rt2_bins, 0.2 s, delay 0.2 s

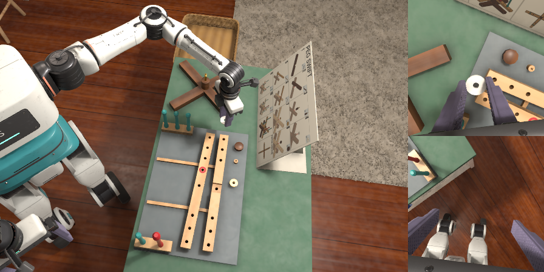R 436 -61 328, 0 0 -100, 0 -100 0, 128. L 335 634 116, 1 0 -100, 96 -27 1, 34. Base. Camera 766 149 1172, -35 31 -88, 63 78 2

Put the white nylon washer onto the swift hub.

0 128 128 128 128 128 128 0 96 140 133 128 128 128 255 128 128 128
